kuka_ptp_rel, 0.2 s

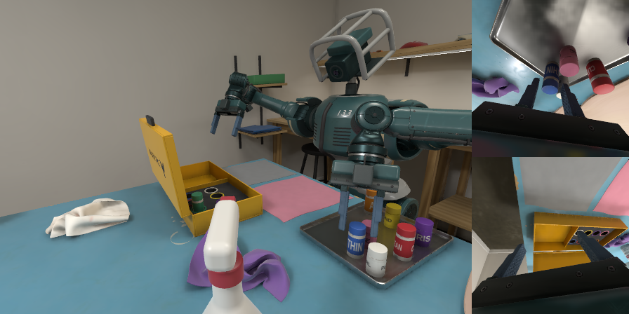R joints 125 56 -98 114 -81 76 -145, 466 -185 167, 46 21 -86, -43 90 0, 100. L joints 129 76 -117 121 -101 90 -103, 429 389 66, 34 25 -91, -58 81 0, 42. Torso joints 259. Base. Camera 792 669 338, -38 -88 -29, -91 41 -6

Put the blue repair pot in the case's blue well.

L: PTP_REL {A1 -0.50, A2 0.16, A3 -0.22, A4 0.22, A5 -0.52, A6 -0.48, A7 0.24}
